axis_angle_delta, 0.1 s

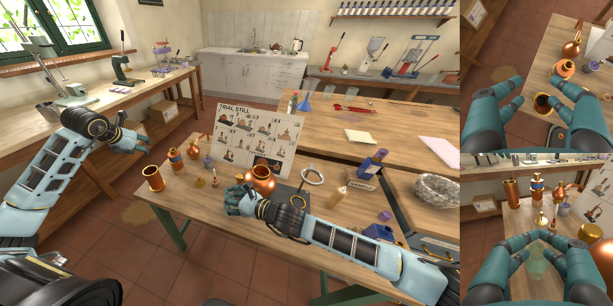R 432 114 116, 37 84 -41, 91 -41 0, 0, tips 19 -2 128, 19 9 128, -19 19 131, -19 -18 130. L 477 482 219, 55 15 -82, 26 -97 0, 40, tips 19 28 131, 19 -28 131, -19 -28 131, -19 28 131. Base. Head 16 41. Camera 134 25 589, 72 21 -66, 27 -96 0

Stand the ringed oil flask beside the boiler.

right position: 0.0 0.0 2.8; thumb: 0.0 1.1 -0.6; index: 0.0 -1.7 -0.9; middle: 0.0 -2.5 -1.1; ring: 0.0 2.5 -1.1
left position: 0.0 0.0 0.0; gripper: 4.0; thumb: 0.0 0.0 0.0; index: 0.0 0.0 0.0; middle: 0.0 0.0 0.0; ring: 0.0 0.1 0.0
base: 0.0 0.0 0.0
head: -0.1 0.0
